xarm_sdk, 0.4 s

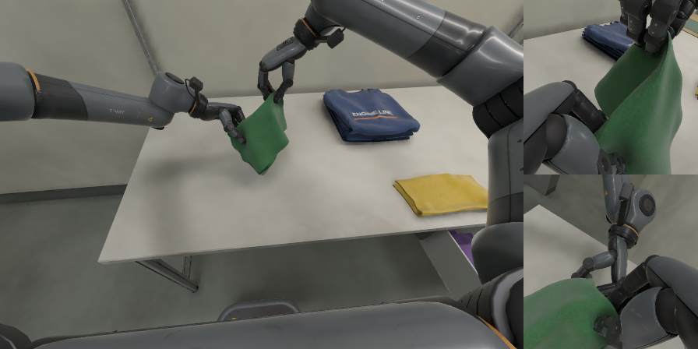R 599 -82 1082, -5 2 -100, 13 99 1, 0, tips 24 44 121, 25 62 126, 6 57 126, -13 50 121. L 565 3 982, -54 -53 -65, -79 58 18, 5, tips 16 -32 124, 24 -53 126, 6 -54 126, -13 -50 122. Base. Head -5 52. Camera 125 -6 1365, 61 -5 -79, -9 -100 0
right.set_servo_cartesian([599.5, -81.8, 1082.0, 179.4, -2.9, 172.5])
right.set_gripper_position(0)
right.move_thumb(24.5, 43.8, 121.3)
right.move_index(24.9, 62.4, 125.9)
right.move_middle(5.6, 57.3, 125.8)
right.move_ring(-12.8, 49.9, 120.8)
left.set_servo_cartesian([564.9, 2.8, 982.5, 164.5, -47.5, -114.8])
left.set_gripper_position(44)
left.move_thumb(15.9, -31.8, 123.6)
left.move_index(23.9, -52.6, 125.6)
left.move_middle(5.6, -53.9, 125.9)
left.move_ring(-12.8, -50.3, 121.8)
base.move(0.0, 0.0, 0.0)
head.move(-4.9, 52.1)

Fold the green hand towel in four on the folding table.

right.set_servo_cartesian([593.6, -78.2, 1077.5, 179.2, -3.1, 162.1])
right.move_thumb(23.6, 76.2, 101.5)
right.move_index(22.8, 34.0, 112.6)
right.move_middle(5.6, 43.3, 118.0)
right.move_ring(-12.9, 49.8, 120.8)
left.set_servo_cartesian([559.9, 16.1, 986.2, 168.9, -45.9, -111.0])
left.set_gripper_position(0)
left.move_thumb(23.3, -74.6, 101.4)
left.move_index(21.8, -25.0, 111.0)
left.move_middle(5.6, -38.9, 117.3)
left.move_ring(-12.2, -48.3, 121.3)
